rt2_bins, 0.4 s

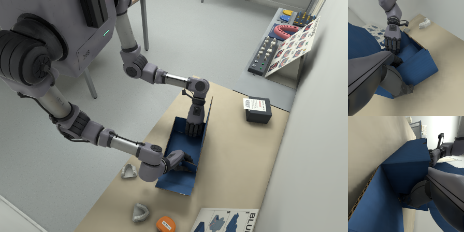R 427 -74 20, 69 9 -72, -5 100 7, 0, tips 13 40 123, 21 54 125, 5 52 126, -11 51 122, -29 53 109. L 394 127 26, 0 -11 -99, -5 99 -11, 36, tips 16 -25 124, 23 -76 125, 5 -76 125, -14 -80 122, -33 -72 109. Base. Camera 479 -512 944, -16 59 -79, 96 29 3

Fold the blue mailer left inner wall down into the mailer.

0 128 128 128 128 128 128 255 128 128 128 128 128 128 128 128 128 128 128 128 128 128 128 130 131 125 128 128 128 213 128 122 127 127 132 128 128 131 127 128 131 128 128 130 128 128 128 128
